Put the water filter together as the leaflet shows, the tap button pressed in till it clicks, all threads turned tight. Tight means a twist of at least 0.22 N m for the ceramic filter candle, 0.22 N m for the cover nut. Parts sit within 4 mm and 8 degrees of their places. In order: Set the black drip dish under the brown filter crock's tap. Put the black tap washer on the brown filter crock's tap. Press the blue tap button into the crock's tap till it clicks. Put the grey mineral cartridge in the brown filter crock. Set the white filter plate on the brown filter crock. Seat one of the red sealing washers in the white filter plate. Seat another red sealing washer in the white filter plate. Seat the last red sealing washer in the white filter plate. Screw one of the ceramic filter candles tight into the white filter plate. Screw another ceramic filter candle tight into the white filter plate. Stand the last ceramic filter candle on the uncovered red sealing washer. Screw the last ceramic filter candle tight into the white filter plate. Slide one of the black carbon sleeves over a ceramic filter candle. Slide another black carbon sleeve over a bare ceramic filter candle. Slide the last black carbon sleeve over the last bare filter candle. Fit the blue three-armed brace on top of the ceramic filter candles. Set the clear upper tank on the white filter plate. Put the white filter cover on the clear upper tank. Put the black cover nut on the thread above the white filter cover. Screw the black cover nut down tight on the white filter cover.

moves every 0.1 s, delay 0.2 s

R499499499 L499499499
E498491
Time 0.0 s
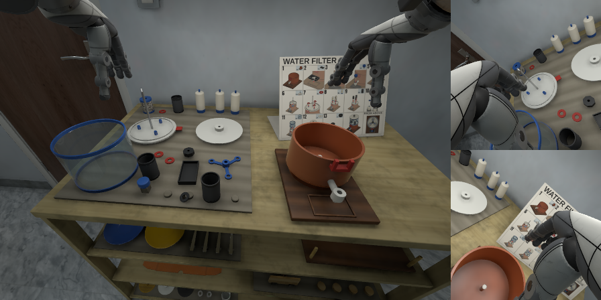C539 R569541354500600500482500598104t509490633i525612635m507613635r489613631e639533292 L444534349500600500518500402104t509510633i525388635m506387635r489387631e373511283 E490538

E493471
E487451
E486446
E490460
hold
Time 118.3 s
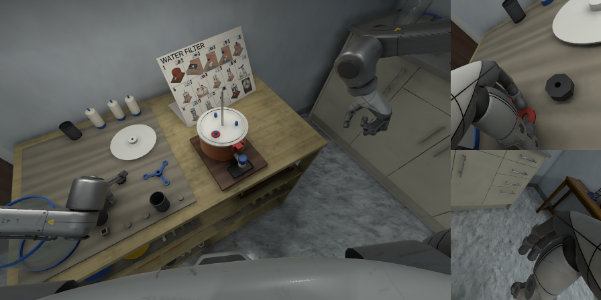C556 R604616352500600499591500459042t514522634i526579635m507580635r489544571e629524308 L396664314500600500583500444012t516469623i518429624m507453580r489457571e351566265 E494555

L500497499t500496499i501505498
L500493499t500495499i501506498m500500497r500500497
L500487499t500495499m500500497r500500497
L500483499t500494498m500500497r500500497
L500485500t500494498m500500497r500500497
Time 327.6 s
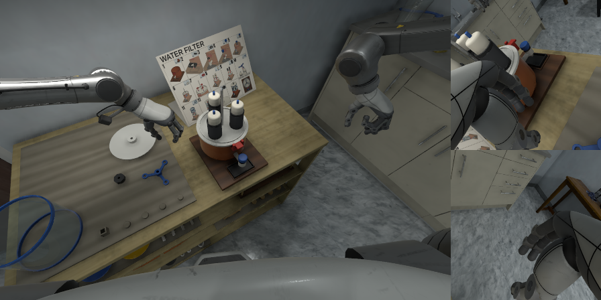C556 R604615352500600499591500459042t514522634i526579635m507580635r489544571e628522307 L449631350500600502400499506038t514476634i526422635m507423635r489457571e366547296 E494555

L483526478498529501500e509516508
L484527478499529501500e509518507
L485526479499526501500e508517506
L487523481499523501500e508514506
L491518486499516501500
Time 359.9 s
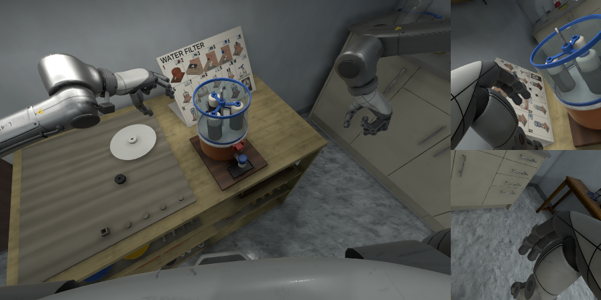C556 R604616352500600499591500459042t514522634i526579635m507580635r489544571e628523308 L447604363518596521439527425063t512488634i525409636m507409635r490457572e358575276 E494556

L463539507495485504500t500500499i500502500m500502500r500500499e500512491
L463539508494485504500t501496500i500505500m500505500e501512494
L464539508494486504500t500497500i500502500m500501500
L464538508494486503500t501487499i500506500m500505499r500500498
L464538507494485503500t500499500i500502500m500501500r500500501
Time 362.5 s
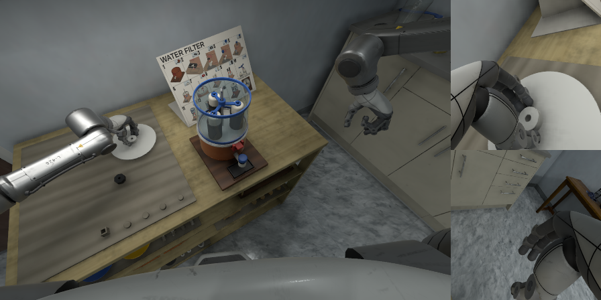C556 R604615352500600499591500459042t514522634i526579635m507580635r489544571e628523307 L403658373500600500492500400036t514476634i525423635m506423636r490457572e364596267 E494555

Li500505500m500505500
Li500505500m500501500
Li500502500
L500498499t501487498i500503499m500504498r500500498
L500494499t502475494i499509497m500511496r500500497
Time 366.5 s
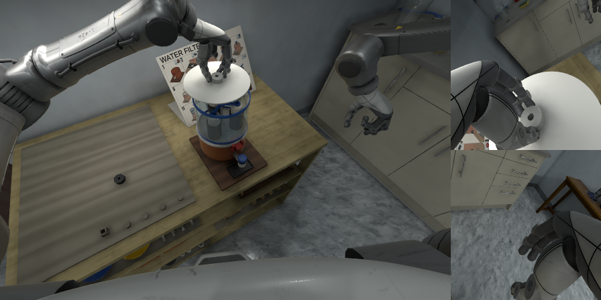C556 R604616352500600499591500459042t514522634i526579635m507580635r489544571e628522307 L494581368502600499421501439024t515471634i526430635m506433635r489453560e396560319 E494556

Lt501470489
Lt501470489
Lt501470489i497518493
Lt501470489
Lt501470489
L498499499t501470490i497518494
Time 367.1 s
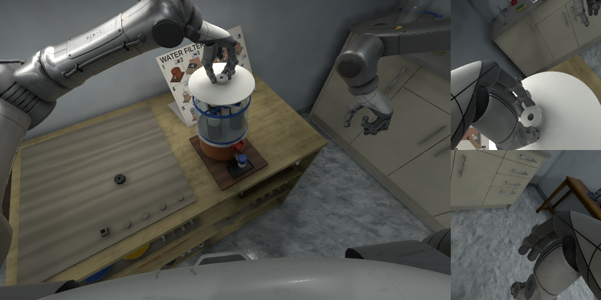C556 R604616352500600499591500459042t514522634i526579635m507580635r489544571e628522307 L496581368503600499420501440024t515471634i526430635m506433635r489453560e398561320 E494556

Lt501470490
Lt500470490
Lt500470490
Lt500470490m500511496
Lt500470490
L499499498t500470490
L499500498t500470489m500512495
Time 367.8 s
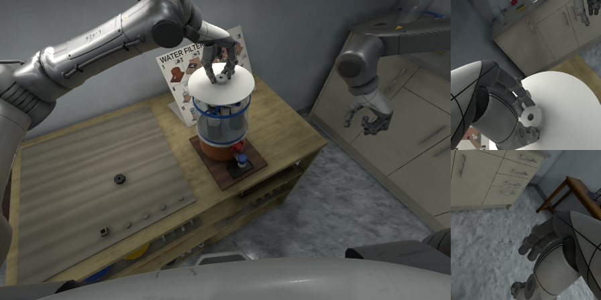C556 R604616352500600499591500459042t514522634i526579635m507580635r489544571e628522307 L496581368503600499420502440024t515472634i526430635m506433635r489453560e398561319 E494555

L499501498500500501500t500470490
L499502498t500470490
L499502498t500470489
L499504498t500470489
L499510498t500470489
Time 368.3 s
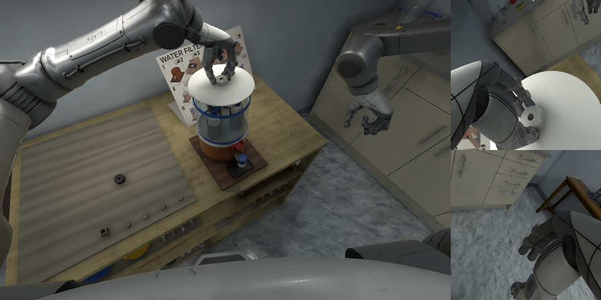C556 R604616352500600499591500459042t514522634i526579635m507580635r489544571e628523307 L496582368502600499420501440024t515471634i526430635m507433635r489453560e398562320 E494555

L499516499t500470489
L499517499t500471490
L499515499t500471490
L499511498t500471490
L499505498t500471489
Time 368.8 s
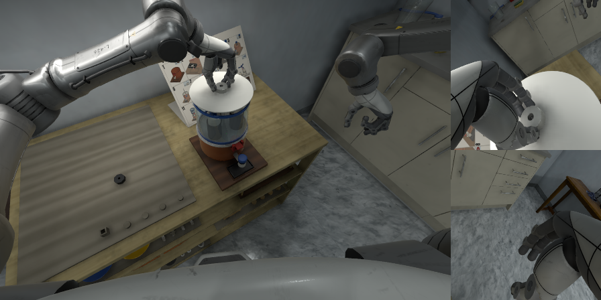C556 R604616352500600499591500459042t514522634i526579635m507580635r489544571e628522307 L496589368502600499420501440024t515471634i526429635m507433635r489453560e398566318 E494556

L499502498t500471489
Lt499471490
Lt499471490i497519493
Lt499471490
Lt499471490
L499499498t499471490
L499496498t499471490
L499490498t499471490
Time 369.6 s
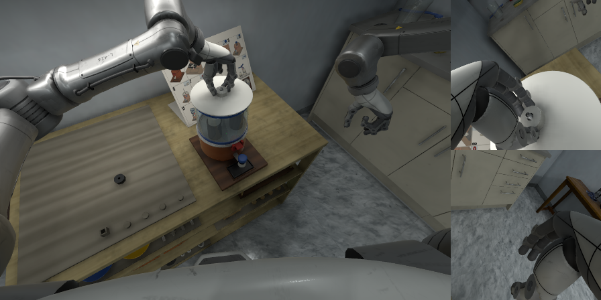C556 R604616352500600499591500459042t514522634i526579635m507580635r489544571e628523307 L496592368502600499420501440024t515471634i526430635m507433635r489453560e398568318 E494555

L499483498t499471490
L499480498t499471490
L499481499t499471490m500511495
L499485499t499471490
L498490499t499471490
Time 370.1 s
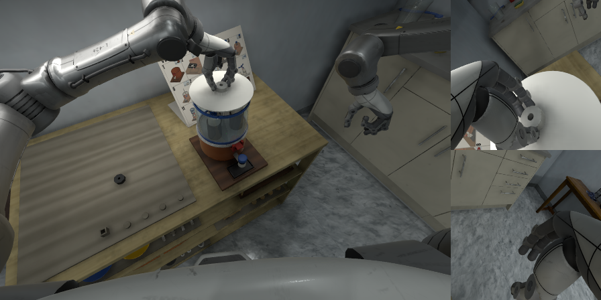C556 R604616352500600499591500459042t514522634i526579635m507580635r489544571e628522307 L496586367502600499420501440024t515472634i526430635m507433635r489453560e398564319 E494555

Lt499471490
Lt499471490
Lt499471490
Lt499471490
Lt499471490
L500499498501500500500t499471490
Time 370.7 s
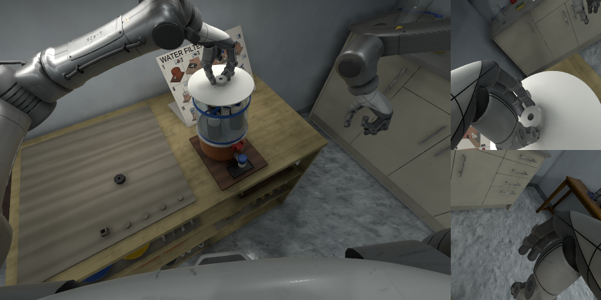C556 R604616352500600499591500459042t514522634i526579635m507580635r489544571e628522307 L496582368502600499420501440024t515472634i526430635m507433635r489453560e398562319 E494555

L500500498502500500500t499471490
L500501498t499471490
L499503498501500500500t499471490
L499504499t499471490
L499505499t499471490
L499505498t499471490
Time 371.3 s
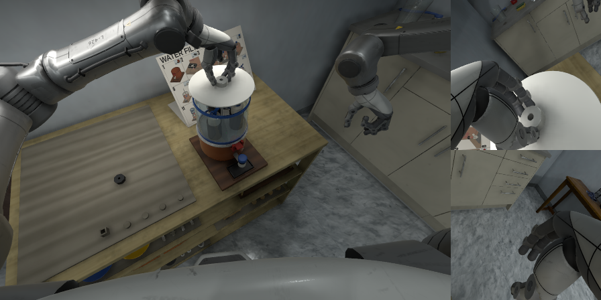C556 R604616352500600499591500459042t514522634i526579635m507580635r489544571e628523307 L496583367502600501420502440024t515472634i526430635m507433635r489453560e398563319 E494555

L499504498t499471490
L499504498t499471490
L499504498t499471490
L499504499t499471490
L499504499t498471490
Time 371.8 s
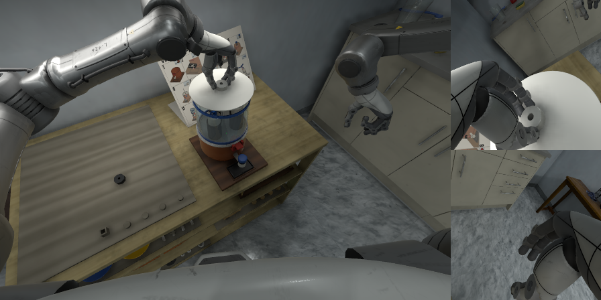C556 R604616352500600499591500459042t514522634i526579635m507580635r489544571e628522307 L496586367501600501420502440024t515472634i526430635m507433635r489453560e398565319 E494555

L499505499t498471490
L499505498t498471490
L499504498t498471490
L499504499t498471490
L499504499t498471490
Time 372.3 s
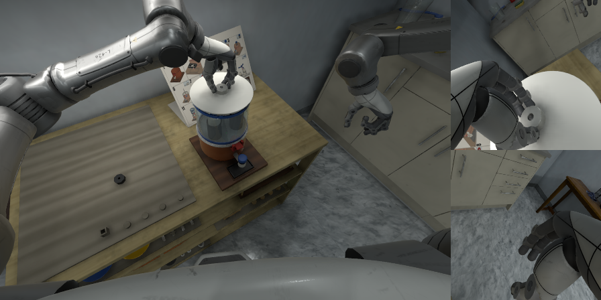C556 R604616352500600499591500459042t514522634i526579635m507580635r489544571e628522307 L496590367501600501420502440024t515472634i526430635m507433635r489453560e398567318 E494556

L499504498t498471490
L499503498t498471490
Lt498471490
Lt498471490
Lt498471490
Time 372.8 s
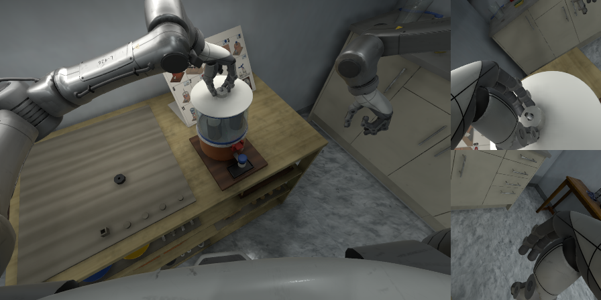C556 R604616352500600499591500459042t514522634i526579635m507580635r489544571e628522307 L496592367501600501420502440024t515472634i526430635m507433635r489453560e398569317 E494555

Lt498471490
L499500499t498475492i497516494m500510496
Lt499489497i499507498m500504498
Lt500501500i500499500m500499500
hold
Li500499500m500499500
Lt500500499m500499500
L499499498t500501500i500498500m500498500
Lt499505500i500494500m500492500r500501502
Li499493500m500491500r500503506
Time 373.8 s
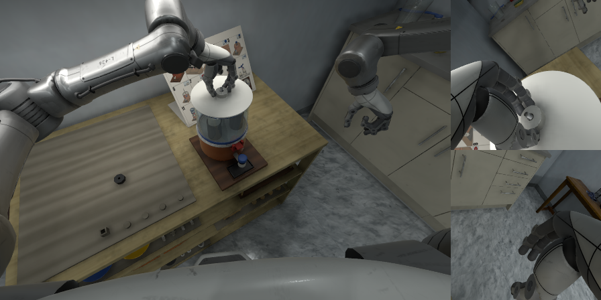C556 R604616352500600499591500459042t514522634i526579635m507580635r489544571e628523307 L496593368501600501420502440029t515474633i526427635m507430635r489453560e398569318 E494555

Lt500502500i499497500m500494500r500503507
Li500499500m500497500r500502507
L499496499t500502500i500498500m500497500r500501505
L499492499i500497500r500500504
L496485497500501500500
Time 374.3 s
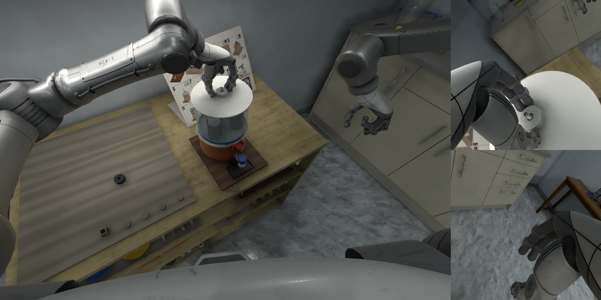C556 R604616352500600499591500459042t514522634i526579635m507580635r489544571e628522307 L496593367501600501420502440040t514478634i526422635m507422635r489456568e398569318 E494555

L491478495500502500500m500499500
L481478491500506500500t500502500i500497500m500497500
L469483486500511500500
L456492481500515500500i500498500
L448502478499517500500
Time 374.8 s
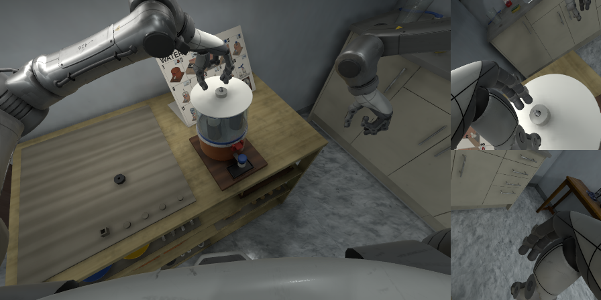C556 R604616352500600499591500459042t514522634i526579635m507580635r489544571e628522307 L490584365501600501416502445047t514481634i525417635m507418635r489456571e394564317 E494555

L445510477499519501500
L446515476499519501500
L449521478499518500500
L451527479499517500500
L455534480499516501500
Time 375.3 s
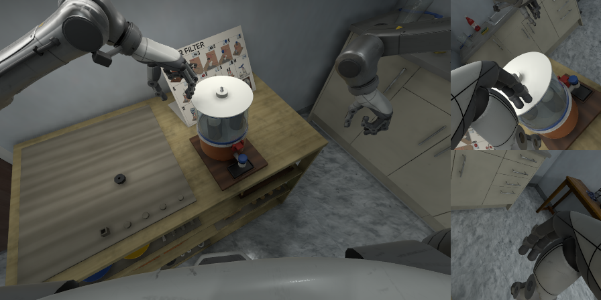C556 R604616352500600499591500459042t514522634i526579635m507580635r489544571e628523307 L463588353501600501403501475049t513481634i525416635m507416635r489456571e373563301 E494555

L458540481499515501500
L459543482499514501500
L460544483499514501500
L461545483499513501500e490509478
L462544483499513501500
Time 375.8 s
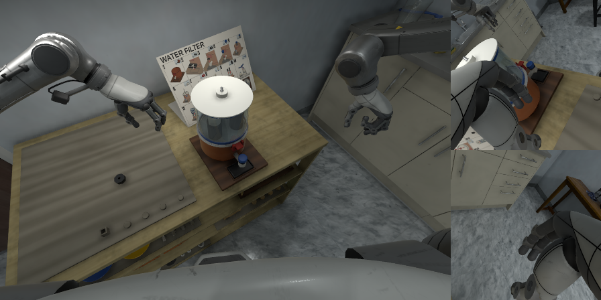C556 R604616352500600499591500459042t514522634i526579635m507580635r489544571e628523307 L440608344501600501400501504049t513481634i525416635m507416635r489456571e360569282 E494555

L461544482500514501500
L461543483500514501500
L462543483500513501500
L463543483500513501500
L466540484500512501500
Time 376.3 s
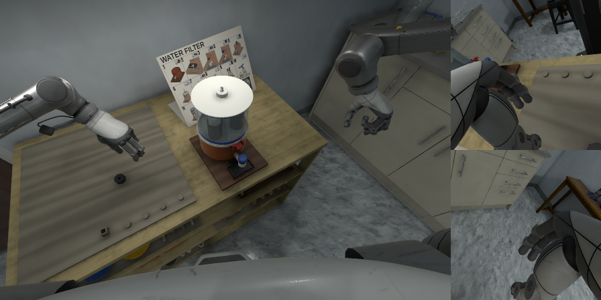C556 R604615352500600499591500459042t514522634i526579635m507580635r489544571e628523307 L419633335501600500404501530049t513481634i525416635m507416635r489456571e355574270 E494556

L472535487500510501500
L481526491500507501500
L489516494500504501500
L495507497
L499502498500501501500
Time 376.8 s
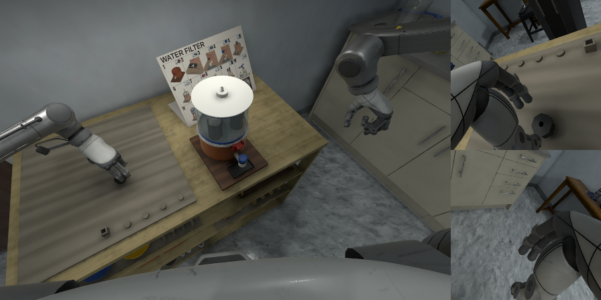C556 R604615352500600499591500459042t514522634i526579635m507580635r489544571e629523307 L404651328501600500411501546049t513481634i525416635m507416635r489456571e355580264 E494556

hold
hold
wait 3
L501499500
hold
L501499499
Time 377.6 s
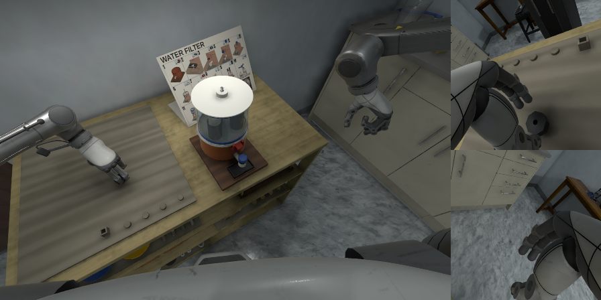C556 R604615352500600499591499459042t514522634i526579635m507580635r489544571e629523308 L403653328500600500412500548049t513481634i525416635m507416635r489456571e355581264 E494555

hold
hold
L500502499
L500506499
L500512499
L500515499t500498500i500502500m500502500
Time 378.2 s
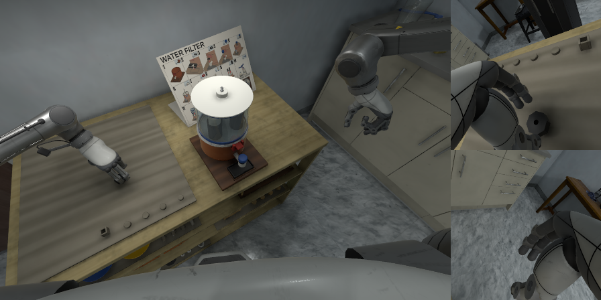C556 R604615352500600499591499459042t514522634i526579635m507580635r489544571e628523308 L403653328500600500412500548049t513481634i525416635m507416635r489456571e355581264 E494555

L500512499t501495500i500505500m500505500
L500508499
Li500505500m500505500
Lt500497500i500505500m500505500
Li500505500m500505500
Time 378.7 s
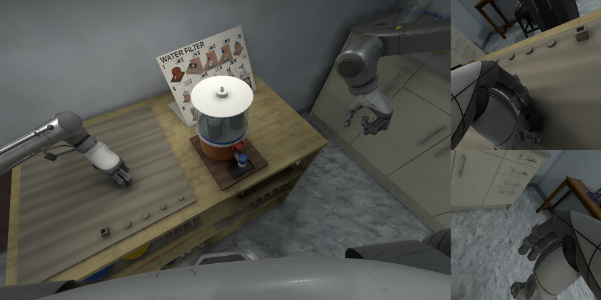C556 R604615352500600499591499459042t514522634i526579635m507580635r489544571e629523307 L403660328500600500412500548041t514478634i525420635m507420635r489456571e357585264 E494555

Lt500497501i500505500m500505500
Lt500497500i500505500m500505500
Lt500501500i500502500m500501500
Lt501490498i499504499m500504498r500500499
Lt502479494i499509497m499508496r500500497
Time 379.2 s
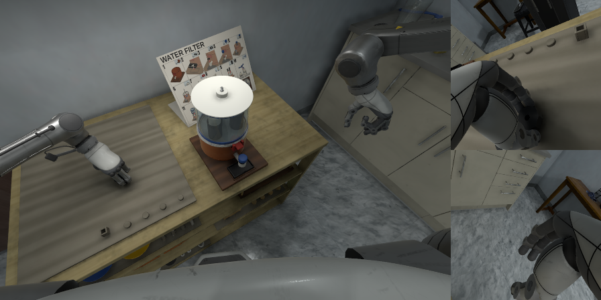C556 R604615352500600499591500459042t514522634i526579635m507580635r489544571e628523308 L403660328500600500412500548032t514475634i526427636m507427636r489456571e357585264 E494555

L500496499t503470491i498513496m499512495
L500491499t502472491r500500497
L500484499t502473492i498514496m500513496r500500497
L500481499t502473492r500500497
L500483499t502473492r500499497
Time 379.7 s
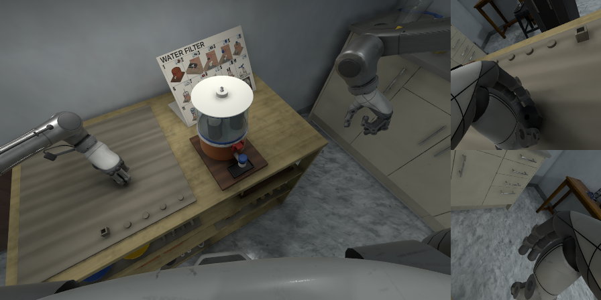C556 R604615352500600499591499459042t514522634i526579635m507580635r489544571e629523307 L403658328500600500412500548029t515473633i525428635m506428635r489456568e357584264 E494555

L500488499t502473492m499513495r500499497
L500494499t502473492r500499497
Lt502473492r500499497
Lt502473492
Lt502473492r500499498
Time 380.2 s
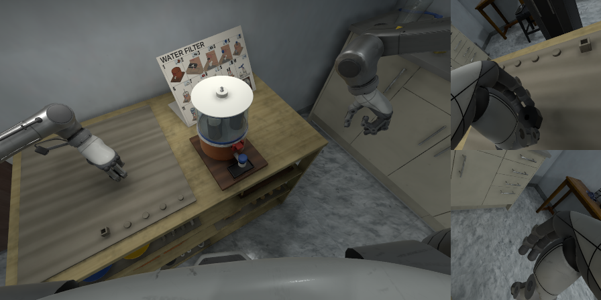C556 R604615352500600499591499459042t514522634i526579635m507580635r489544571e628523308 L403651328500600500412500548029t515473634i526428635m506428635r489455563e355580264 E494555

L501498499500499500500t502473492r500499499
L504495500500497500500t502473492
L509490502500495500500t502473491
L517481506500489500500t501473491e499493504
L525472510500484500500t501473492e499490506
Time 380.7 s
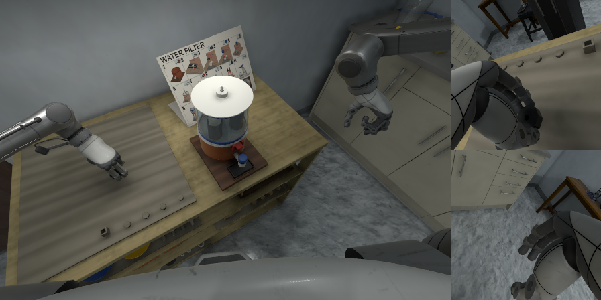C556 R604615352500600499591499459042t514522634i526579635m507580635r489544571e629523307 L404650328500600500411500545029t515473634i526428635m506428635r489454560e355580263 E494555

L532464513500480500500t501473492
L536460514500477500500t501473492
L538458515500475499500t501473491
L539457515501475499500t501473491
L539457515501475499500t501473491
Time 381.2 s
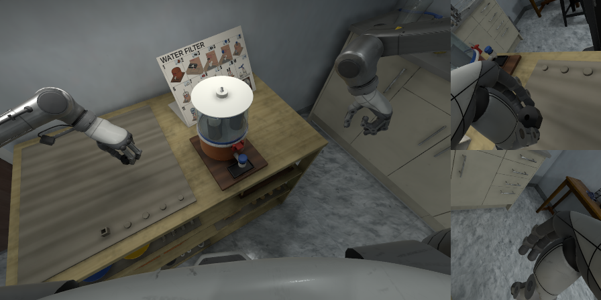C556 R604616352500600499591499459042t514522634i526579635m507580635r489544571e628523308 L420633335499600499401499511029t515473634i526428635m506428635r489454560e354575265 E494555

L539457515501475499500t501473491
L539457515501475499500t501473492i498515496
L539457515501475499500t501473492
L539457515500475499500t500474492
L539458515500475500500t500473491
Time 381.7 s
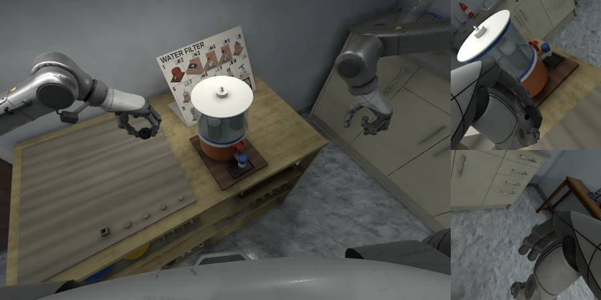C556 R604616352500600499591499459042t514522634i526579635m507580635r489544571e628523308 L441610344499600499406499465029t515473634i526428635m506428635r489454560e356571274 E494555

L539461516501475500500t500473491
L540465515501475499500t500473491
L541471515501474499500t500473491
L541477516501474500500t500473491
L542482516501473501500t500473491
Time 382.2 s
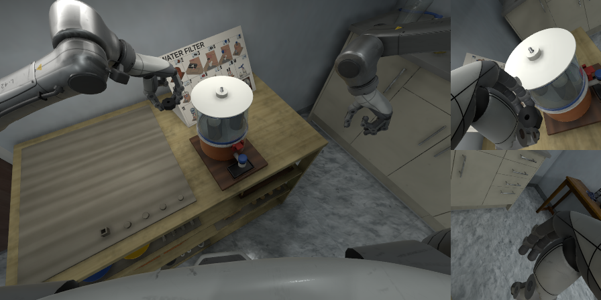C556 R604616352500600499591499459042t514522634i526579635m507580635r489544571e628523307 L463589353500600498433499425029t515473634i526428636m506428635r489454560e368568294 E494555

L543486516501473501500t500473491
L542490516501473500500t500473491
L540493515501474500500t500473491
L535498513501478501500t500473491e548483525
L527503510501482501500t500473491e532474517
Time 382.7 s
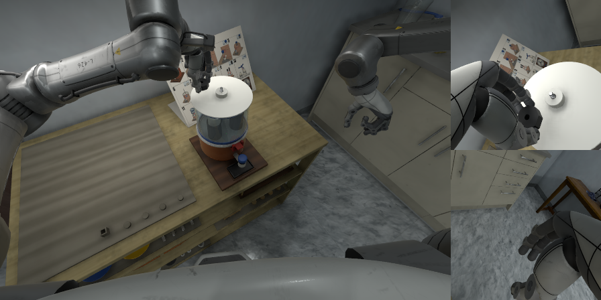C556 R604616352500600499591500459042t514522634i526579635m507580635r489544571e628523307 L486582362501600499479499402029t515473634i526428636m506428635r489454560e395564317 E494555

L516504506501488500500t499473491e520479510
L507504502501494500500t499473491m501513495e511488505
L502502500t499473491
L500500499t499473491
Lt499473491
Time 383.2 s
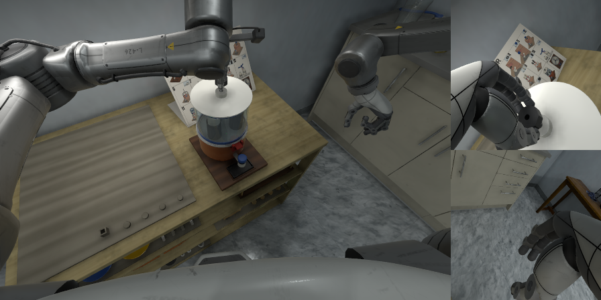C556 R604616352500600499591500459042t514522634i526579635m507580635r489544571e628522307 L497583367500600500503500400029t515473634i526428636m507428635r489454560e411554326 E494556

Lt499473491m499512495
Lt499473491
Lt499473491
L498499498t499473491
L497499498t499473491
Lt499473491
Lt499473491
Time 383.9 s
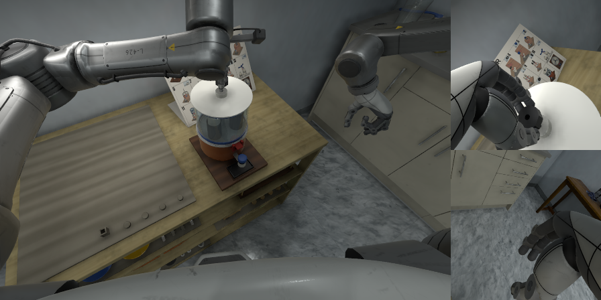C556 R604616352500600499591500459042t514522634i526579635m507580635r489544571e628522307 L497583367500600500503500400029t515473634i526428636m507428635r489454560e411554326 E494555

Lt499473491
Lt499473491
Lt499473491
L499501499500500499500t499473491
L498502499t499473491
L498502499500500499500t499473491
L499502499t499473491
L499502499t499473491
